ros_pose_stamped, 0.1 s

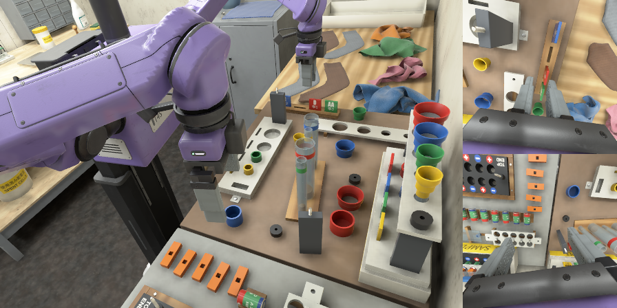R 412 -314 257, 0 0 -100, -13 99 0, 94. L 458 277 132, -1 0 -100, 16 99 0, 25. Base. Camera 579 -599 583, -35 70 -63, 93 32 -16
right_pose: {position: {x: 0.4122, y: -0.3140, z: 0.2574}, orientation: {x: 0.064, y: -0.998, z: 0.002, w: 0.000}}
right_gripper: {position: 0.0940}
left_pose: {position: {x: 0.4580, y: 0.2765, z: 0.1321}, orientation: {x: -0.081, y: -0.997, z: 0.000, w: 0.003}}
left_gripper: {position: 0.0253}
base: {forward: 0.0000, left: 0.0000, turn_left: 0.000}

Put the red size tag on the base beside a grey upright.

right_pose: {position: {x: 0.4120, y: -0.3143, z: 0.2573}, orientation: {x: 0.064, y: -0.998, z: 0.002, w: 0.000}}
left_pose: {position: {x: 0.4752, y: 0.2931, z: 0.0923}, orientation: {x: -0.084, y: -0.996, z: -0.003, w: -0.001}}
base: {forward: 0.0001, left: 0.0000, turn_left: 0.000}
